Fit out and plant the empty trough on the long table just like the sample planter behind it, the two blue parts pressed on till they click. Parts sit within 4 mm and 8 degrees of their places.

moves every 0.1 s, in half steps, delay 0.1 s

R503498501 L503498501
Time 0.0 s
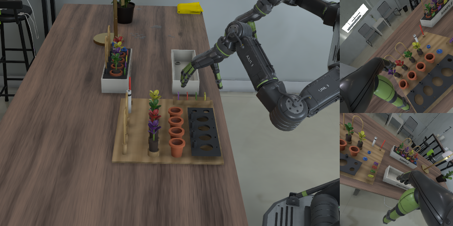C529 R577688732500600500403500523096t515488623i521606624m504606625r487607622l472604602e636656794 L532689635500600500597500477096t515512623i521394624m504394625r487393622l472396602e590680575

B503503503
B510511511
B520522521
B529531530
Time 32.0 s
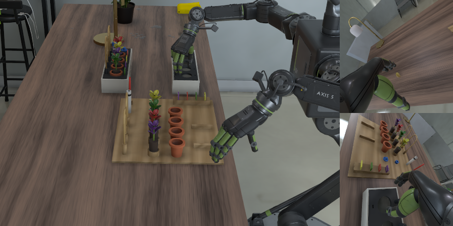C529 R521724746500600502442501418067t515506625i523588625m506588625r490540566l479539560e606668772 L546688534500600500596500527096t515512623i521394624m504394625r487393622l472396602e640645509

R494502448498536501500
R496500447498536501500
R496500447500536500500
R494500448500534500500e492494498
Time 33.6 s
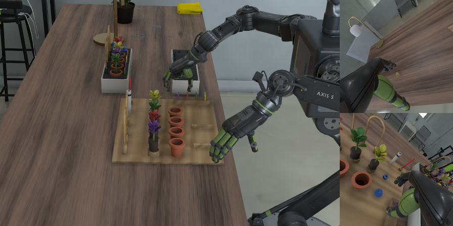C529 R515726700500600501401500510067t515506625i523588625m506588625r490540566l479539560e586674762 L546689534500600500596500527096t515512623i521394624m504394625r487393622l472396602e640645509

R494502441500532500500
R493504432500534500500
R494506434500536500500
R496506445500534500500
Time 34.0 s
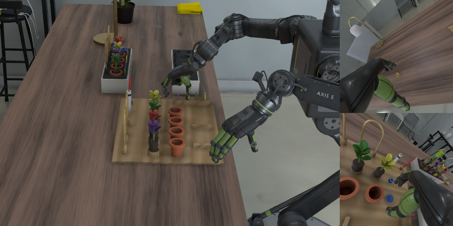C529 R513727687500600500406500535067t515506625i523588625m506588625r490540566l479539560e572678750 L546688534500600500596500527096t515512623i521394624m504394625r487393622l472396602e640645509

R498506458500534500500e458512439
R499508470500534500500e467510445
R499508481500532500500e476510454
R500510490500528500500
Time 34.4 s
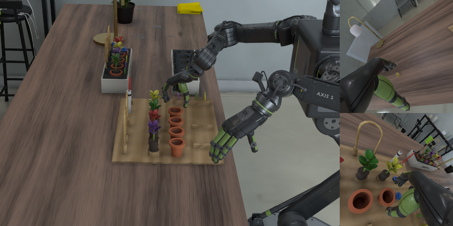C529 R512729678500600500418500558067t515506625i523588625m506588625r490540566l479539560e562682736 L546689534500600500596500527096t515512623i521394624m504394625r487393622l472396602e640645509

R501506497500518500500
hold
R501498502
hold
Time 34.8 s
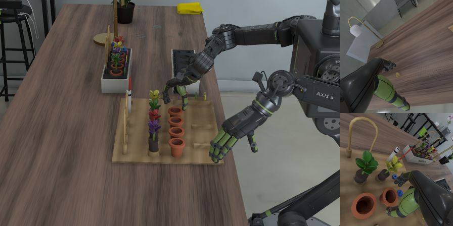C529 R512730677500600500425500566067t515506625i523588625m506588625r490540566l479539560e560684731 L546689534500600500596500527096t515512623i521394624m504394625r487393622l472396602e640645509

hold
hold
hold
R502498503
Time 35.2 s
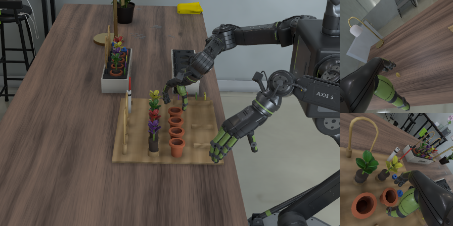C529 R512730677500600500425500566067t515506625i523588625m506588625r490540566l479539560e560684731 L546689534500600500596500527096t515512623i521394624m504394625r487393622l472396602e640645509

hold
R501498504
hold
hold
